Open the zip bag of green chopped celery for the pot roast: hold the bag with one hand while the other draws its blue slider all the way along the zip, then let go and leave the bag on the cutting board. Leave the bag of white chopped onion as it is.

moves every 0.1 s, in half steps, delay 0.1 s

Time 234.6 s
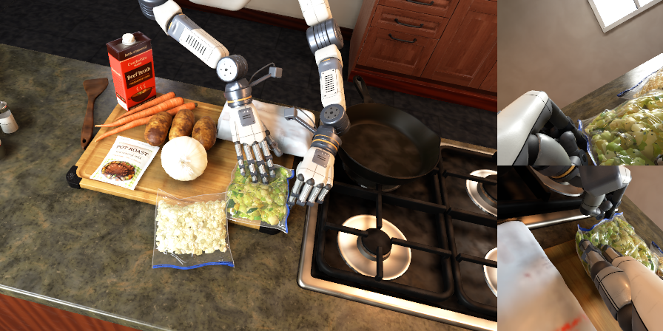C548 R523680422514599505530500405030t556604574i526643597m504653602r482644597l460623585e456613483 L541672378468584456520551583000t521456581i517451625m506456574r490460566l478461559e565630483

Li498494502
hold
Li499494501
Rr498492508
Li498493502
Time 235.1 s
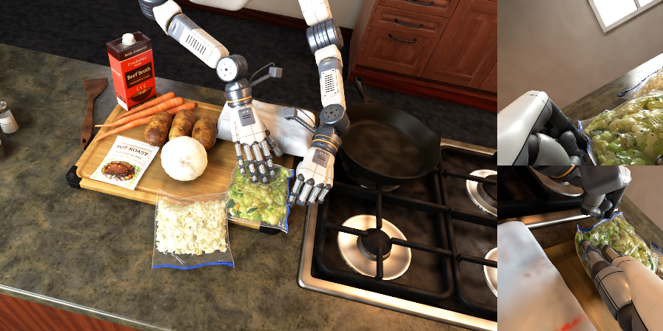C548 R523680422514599504530500405030t556604574i526643597m504653602r482645598l460623585e456613483 L541672378468584456520551584000t521456581i517453624m506456574r490460566l478461559e565630483

Li498492502
hold
Rm499495506 L500500496
hold
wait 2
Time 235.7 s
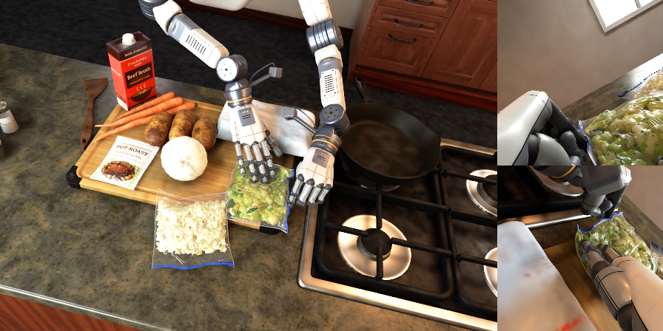C548 R523680422514599504530500405030t556604574i526643597m504653602r482645598l460623585e456613483 L541672378468584456520551584000t521456581i517452625m506456574r490460566l478461559e565630483

Rr498492507
hold
Li498494502
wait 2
Li499495501
Li499496501
hold
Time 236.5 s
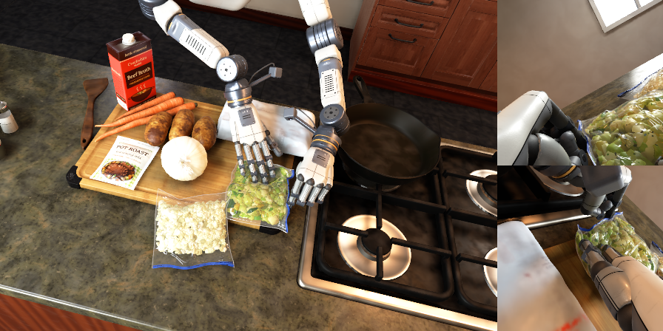C548 R523680422514599505530500405030t556604574i526643597m504654602r482645597l460623585e456613483 L541672378468584456520551583000t521456581i517452624m506456574r490460566l478461559e565630483

hold
Rm499495505r498493508
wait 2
Li499496501
hold
Li499497501
Li499498501
hold
